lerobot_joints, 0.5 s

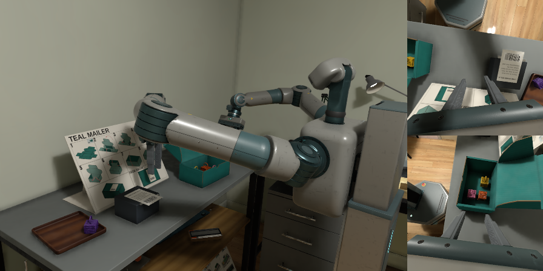R joints 110 44 -108 102 -60 63 -41, 605 -144 893, -1 43 -90, 100 2 0, 59. L joints 117 50 -111 100 -73 87 -110, 602 321 914, 0 -1 -100, -40 92 -1, 53. Torso joints 541. Camera -251 1096 1369, 60 -75 -27, -77 -63 5
{"right_j1.pos": 109.7, "right_j2.pos": 43.8, "right_j3.pos": -107.6, "right_j4.pos": 101.8, "right_j5.pos": -60.3, "right_j6.pos": 63.2, "right_j7.pos": -41.2, "right_grip.pos": 46, "left_j1.pos": 116.9, "left_j2.pos": 49.6, "left_j3.pos": -110.9, "left_j4.pos": 100.0, "left_j5.pos": -73.2, "left_j6.pos": 86.9, "left_j7.pos": -109.8, "left_grip.pos": 42, "t1.pos": 540.9}

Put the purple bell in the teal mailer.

{"right_j1.pos": 109.7, "right_j2.pos": 43.8, "right_j3.pos": -107.6, "right_j4.pos": 101.8, "right_j5.pos": -60.4, "right_j6.pos": 63.2, "right_j7.pos": -41.2, "right_grip.pos": 46, "left_j1.pos": 119.2, "left_j2.pos": 61.7, "left_j3.pos": -113.5, "left_j4.pos": 94.2, "left_j5.pos": -76.5, "left_j6.pos": 91.3, "left_j7.pos": -116.0, "left_grip.pos": 42, "t1.pos": 541.7}
